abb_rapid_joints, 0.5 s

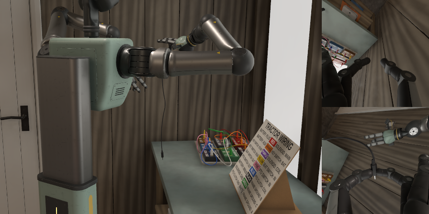R joints 84 75 -49 127 -56 32 84, 458 -145 522, 25 82 -51, -2 53 85, 5, tips 0 -14 129, 23 94 136, 0 9 131, -23 94 136. L joints -47 146 59 124 -60 5 68, 524 129 347, 37 -9 -92, 33 94 4, 22, tips 0 20 145, 23 -101 131, 0 -19 147, -23 -103 129. Torso joints 857. Base. Camera -1060 -940 606, 86 48 -19, 49 -87 1
T_ROB_R: MoveAbsJ [83.9,75.0,-48.7,127.1,-55.6,32.1,84.1], vmax, fine, tool0;
T_ROB_R: g_MoveTo 5.4;
T_ROB_R: Set_thumb [0.0,-14.3,129.0];
T_ROB_R: Set_index [23.0,93.7,136.3];
T_ROB_R: Set_middle [0.0,8.9,131.4];
T_ROB_R: Set_ring [-23.0,94.5,135.8];
T_ROB_L: MoveAbsJ [-46.7,145.8,59.2,124.0,-60.0,4.7,68.0], vmax, fine, tool0;
T_ROB_L: g_MoveTo 21.6;
T_ROB_L: Set_thumb [0.0,20.3,145.1];
T_ROB_L: Set_index [23.0,-100.6,131.0];
T_ROB_L: Set_middle [0.0,-19.0,146.6];
T_ROB_L: Set_ring [-23.0,-102.6,129.0];
Set_torso [856.7];
Set_base [0.0,0.0,0.0];

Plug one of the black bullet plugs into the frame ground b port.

T_ROB_R: MoveAbsJ [85.5,75.2,-46.0,126.7,-54.2,32.2,84.4], vmax, fine, tool0;
T_ROB_R: g_MoveTo 0.0;
T_ROB_R: Set_thumb [0.0,-12.4,127.9];
T_ROB_R: Set_index [23.0,93.9,136.0];
T_ROB_R: Set_middle [0.0,6.0,129.7];
T_ROB_R: Set_ring [-23.0,95.6,135.0];
T_ROB_L: g_MoveTo 21.1;
T_ROB_L: Set_thumb [0.0,20.8,145.3];
T_ROB_L: Set_index [23.0,-104.1,127.5];
T_ROB_L: Set_middle [0.0,-19.4,146.7];
T_ROB_L: Set_ring [-23.0,-102.6,129.8];
